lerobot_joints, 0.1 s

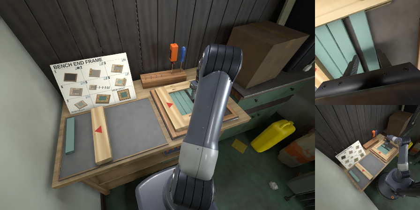R joints 36 49 67 0 63 -36, 502 -321 70, 0 0 -100, -1 -100 0, 50. Torso joints 507. Base. Head -20 49. Camera 15 125 680, 62 -23 -75, -35 -94 0
{"j1.pos": 36.0, "j2.pos": 49.4, "j3.pos": 67.3, "j4.pos": 0.1, "j5.pos": 63.0, "j6.pos": -35.7, "grip.pos": 46, "t1.pos": 506.6, "forward.pos": 0.0, "left.pos": 0.0, "turn_left.pos": 0.0, "pan.pos": -20.3, "tilt.pos": 48.7}

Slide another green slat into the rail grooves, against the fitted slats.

{"j1.pos": 34.2, "j2.pos": 45.3, "j3.pos": 69.2, "j4.pos": 0.1, "j5.pos": 65.3, "j6.pos": -33.9, "grip.pos": 46, "t1.pos": 506.6, "forward.pos": 0.0, "left.pos": 0.1, "turn_left.pos": 0.0, "pan.pos": -20.2, "tilt.pos": 48.6}
